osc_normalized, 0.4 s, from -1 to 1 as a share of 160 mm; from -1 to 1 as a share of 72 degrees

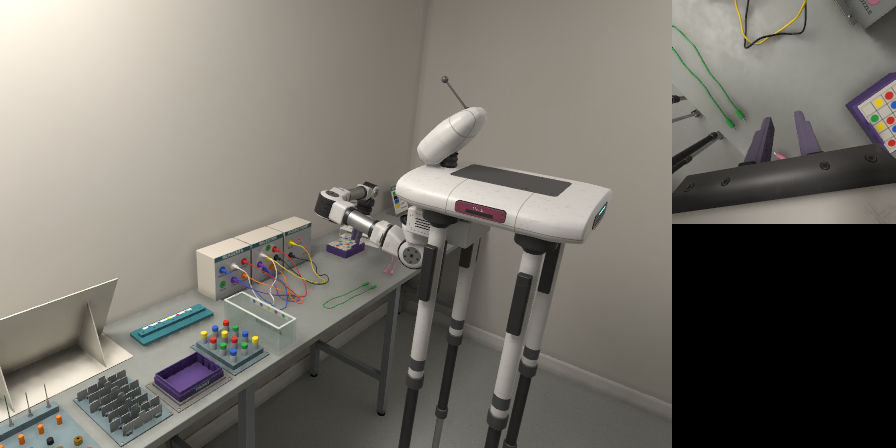R 669 -284 167, 11 19 -98, 88 -48 1, 29. Base. Camera -394 1360 966, 54 -76 -35, -80 -60 6

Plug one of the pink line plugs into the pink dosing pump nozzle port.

[-0.490, -0.391, -0.214, 0.047, -0.014, 0.386, 0.48, 0.000, 0.000, 0.000]
